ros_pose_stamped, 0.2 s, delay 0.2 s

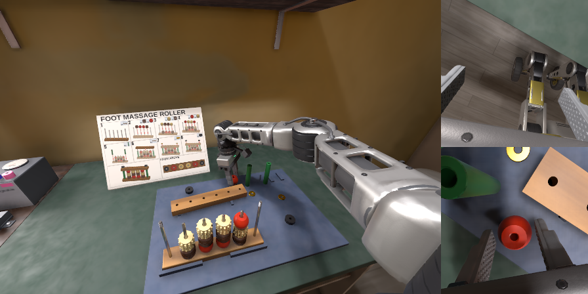R 535 -329 774, -17 -12 -98, -57 82 0, 46. L 289 281 1016, 0 0 -100, 0 -100 0, 110. Base. Camera 119 -43 1218, 76 -41 -51, -48 -88 0
right_pose: {position: {x: 0.5349, y: -0.3290, z: 0.7743}, orientation: {x: 0.298, y: -0.949, z: 0.030, w: 0.100}}
right_gripper: {position: 0.0465}
left_pose: {position: {x: 0.2893, y: 0.2805, z: 1.0160}, orientation: {x: 1.000, y: 0.000, z: 0.000, w: 0.000}}
left_gripper: {position: 0.1100}
base: {forward: 0.0000, left: 0.0000, turn_left: 0.000}

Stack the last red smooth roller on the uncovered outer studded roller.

right_pose: {position: {x: 0.5351, y: -0.3281, z: 0.7646}, orientation: {x: 0.298, y: -0.949, z: 0.032, w: 0.102}}
right_gripper: {position: 0.0468}
